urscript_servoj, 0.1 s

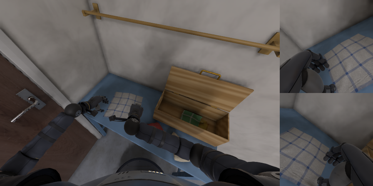R joints 20 8 -68 103 -26 -86 82, 446 46 89, 24 11 -96, 95 -22 21, 44, tips 14 18 124, 21 76 125, 4 77 125, -12 77 122, -27 78 109. L joints 0 44 -19 107 42 -40 10, 497 241 89, 15 -21 -97, -94 29 -21, 44, tips 15 -17 125, 21 -76 125, 4 -76 125, -13 -77 122, -28 -79 109. Torso joints 771. Base. Head 0 52. Camera 126 0 716, 61 0 -79, 0 -100 0
servoj([0.3466, 0.1424, -1.1800, 1.7960, -0.4524, -1.5087, 1.4354]) # right
rq_move(139) # right
set_thumb([0.014, 0.018, 0.124]) # right
set_index([0.021, 0.076, 0.125]) # right
set_middle([0.004, 0.077, 0.125]) # right
set_ring([-0.012, 0.077, 0.122]) # right
set_little([-0.027, 0.078, 0.109]) # right
servoj([0.0044, 0.7630, -0.3365, 1.8694, 0.7366, -0.7014, 0.1751]) # left
rq_move(138) # left
set_thumb([0.015, -0.017, 0.125]) # left
set_index([0.021, -0.076, 0.125]) # left
set_middle([0.004, -0.076, 0.125]) # left
set_ring([-0.013, -0.077, 0.122]) # left
set_little([-0.028, -0.079, 0.109]) # left
set_torso([0.771])
set_base([0.000, 0.000, 0.0000])
set_head([-0.0001, 0.9092])

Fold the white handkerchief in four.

servoj([0.3693, 0.1415, -1.1456, 1.7572, -0.3918, -1.4843, 1.4039]) # right
set_thumb([0.015, 0.018, 0.124]) # right
set_little([-0.027, 0.079, 0.109]) # right
servoj([0.0794, 0.7271, -0.3797, 1.8169, 0.7186, -0.7497, 0.1616]) # left
set_base([0.000, 0.000, 0.0003])
